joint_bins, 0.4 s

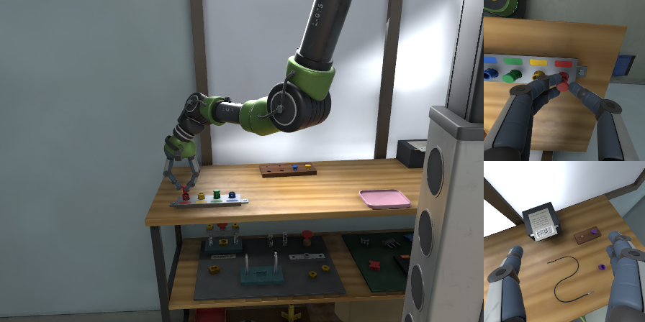R joints 2 -3 106 43 -64 70, 605 -174 203, 71 -6 -71, -9 -100 0, 126, tips 0 -75 146, 12 74 147, -12 74 147. L joints 53 12 75 -32 -62 -124, 344 653 61, -1 -1 -100, -17 98 -1, 11, tips 0 15 146, 12 -12 147, -12 -13 147. Torso joints 736. Base. Camera -615 285 494, 92 18 -34, 18 -98 -3

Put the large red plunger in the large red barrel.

128 128 128 128 128 128 255 128 128 128 128 128 128 128 128 128 127 127 124 124 133 138 14 128 128 128 128 128 128 128 128 128 128 128 128 128
